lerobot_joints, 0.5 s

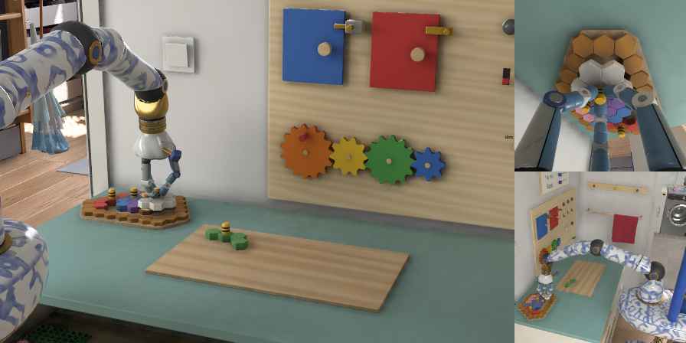R joints 2 69 7 49 -5 55 -117, 721 17 67, 13 4 -99, -49 87 -3, 9, tips 0 -12 146, 11 6 146, -11 7 146. Torso joints 490. Base. Camera -830 -823 641, 89 34 -29, 36 -93 0
{"j1.pos": 2.3, "j2.pos": 69.2, "j3.pos": 7.1, "j4.pos": 49.0, "j5.pos": -5.3, "j6.pos": 54.8, "j7.pos": -116.7, "grip.pos": 7, "thumb_x.pos": 0.0, "thumb_y.pos": -12.1, "thumb_z.pos": 145.7, "index_x.pos": 11.3, "index_y.pos": 6.1, "index_z.pos": 146.0, "middle_x.pos": -11.2, "middle_y.pos": 6.7, "middle_z.pos": 145.7, "t1.pos": 490.0, "forward.pos": 0.0, "left.pos": 0.0, "turn_left.pos": 0.0}

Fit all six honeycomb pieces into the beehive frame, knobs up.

{"j1.pos": 2.2, "j2.pos": 71.2, "j3.pos": 7.1, "j4.pos": 47.1, "j5.pos": -5.4, "j6.pos": 55.2, "j7.pos": -116.7, "grip.pos": 8, "thumb_x.pos": 0.0, "thumb_y.pos": 8.7, "thumb_z.pos": 133.1, "index_x.pos": -15.3, "index_y.pos": -9.4, "index_z.pos": 125.4, "middle_x.pos": 14.6, "middle_y.pos": -8.8, "middle_z.pos": 125.1, "t1.pos": 490.0, "forward.pos": 0.0, "left.pos": 0.1, "turn_left.pos": 0.0}
